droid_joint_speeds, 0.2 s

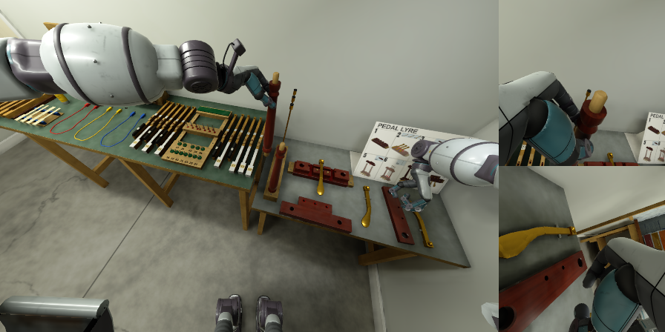R joints 84 57 -109 45 -68 103 -43, 500 -667 71, -17 50 -85, -96 -26 3, 16, tips 24 33 133, 25 84 135, 9 54 93. L joints 112 47 -100 120 54 -34 106, 657 -52 477, -6 -73 -68, -100 7 1, 10, tips 22 -37 153, 23 -79 154, 9 -56 79. Torso joints 524. Base. Camera 156 2 790, 59 2 -81, 3 -100 0

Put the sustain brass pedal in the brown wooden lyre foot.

[0.11, 0.07, -0.15, 0.17, -0.52, -0.10, -0.52, 0.86, 0.000, 0.000, 0.000, 0.000, 0.000, 0.000, 0.000, 0.000, 0.000, 0.00, 0.00, 0.00, 0.00, 0.00, 0.00, 0.00, 1.00, 0.000, 0.000, 0.000, 0.000, 0.000, 0.000, 0.000, 0.000, 0.000, 0.000, 0.000, 0.000, 0.00]
